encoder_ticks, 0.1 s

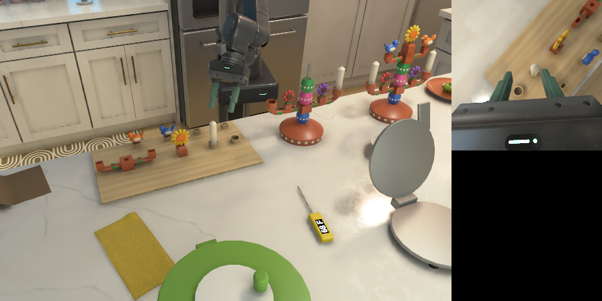R joints 9 30 97 -35 24 -128, 607 -193 1055, 48 -31 -82, -55 -84 0, 50. Torso joints 488. Base. Camera 1571 -359 1613, -79 15 -59, 18 98 0
2149,2389,3151,1655,2324,597,50,488,0,0,2048

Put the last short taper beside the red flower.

2182,2423,3123,1665,2304,563,50,488,0,0,2048
